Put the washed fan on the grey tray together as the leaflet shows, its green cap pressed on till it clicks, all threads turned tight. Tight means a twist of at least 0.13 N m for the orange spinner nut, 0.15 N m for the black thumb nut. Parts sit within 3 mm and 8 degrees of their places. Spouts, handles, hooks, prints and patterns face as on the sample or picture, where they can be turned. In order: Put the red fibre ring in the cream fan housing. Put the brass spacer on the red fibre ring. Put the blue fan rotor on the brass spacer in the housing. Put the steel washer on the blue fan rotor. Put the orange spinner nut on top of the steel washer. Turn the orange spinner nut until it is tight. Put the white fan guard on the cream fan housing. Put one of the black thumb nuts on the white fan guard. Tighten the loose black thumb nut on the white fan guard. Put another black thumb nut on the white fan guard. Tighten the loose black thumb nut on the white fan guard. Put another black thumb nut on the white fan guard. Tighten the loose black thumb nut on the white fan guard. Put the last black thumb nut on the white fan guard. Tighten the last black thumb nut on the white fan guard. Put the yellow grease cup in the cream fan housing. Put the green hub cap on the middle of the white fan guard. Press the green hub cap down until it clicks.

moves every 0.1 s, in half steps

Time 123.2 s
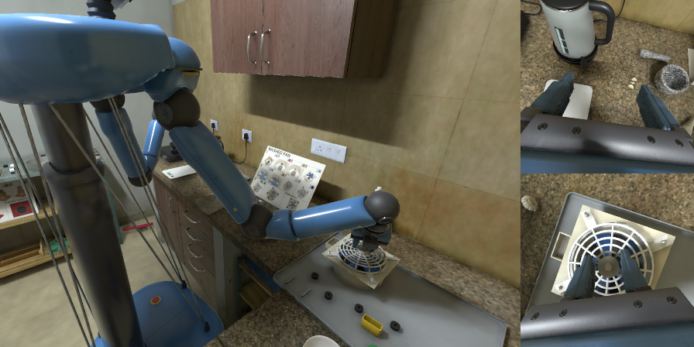C522 R582620405516586548595500468040e499595397 L407593583553571547567500426094e367610502

R501468498498500493500
R502464494494494491500
R502474484489476484494
R503494472481454478500
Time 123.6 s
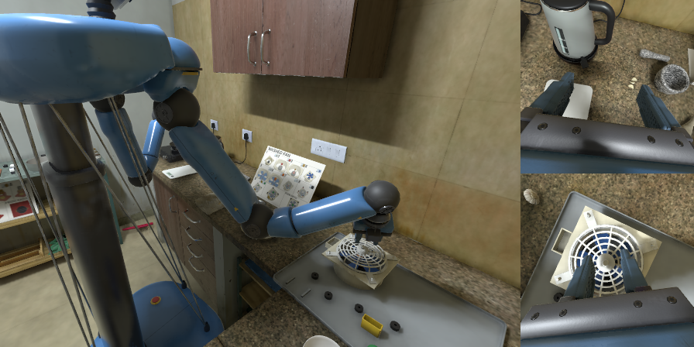C522 R582614403519588544597489480040e500595396 L407593584553571547567500426094e367610502

R505510461475436474500
R505516454472422471500
R504516448470414470500
R504516448470412470500
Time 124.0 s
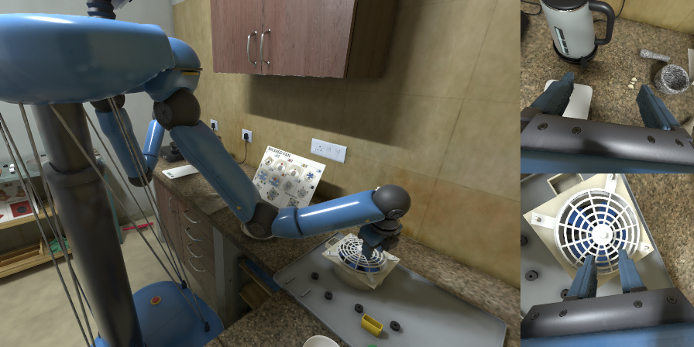C522 R583617392515592535586470541034e503592394 L407593583553571547567500426094e367610502

R503516450472410474500
R503516450472408477500
R504516448473408480500
R504516448474406481500
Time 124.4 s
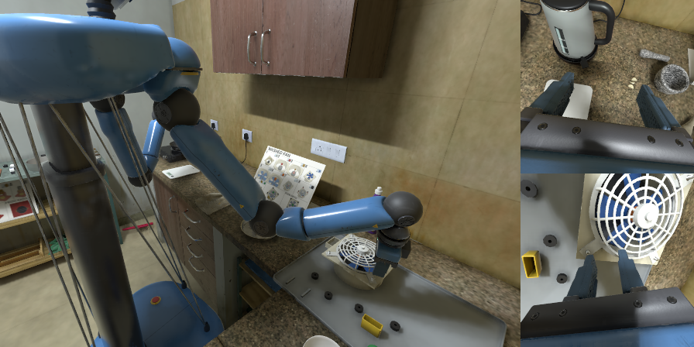C522 R584621381510596525533473590034e506589391 L407593583553571547567500426094e367610502

R506514449476406482500
R505516451476406485500
R505516451477404488500
R504516448479404492500
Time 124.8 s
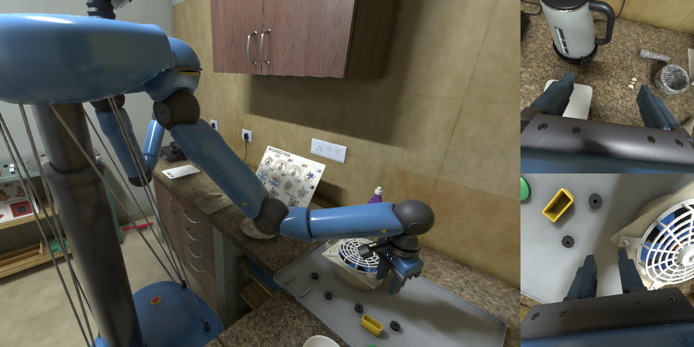C522 R585624371507599516470487594034e508586389 L407593583553571547567500426094e367610502

R504516448481404496500
R504518448482404497500
R503524452484408498500
R504530458484416501500
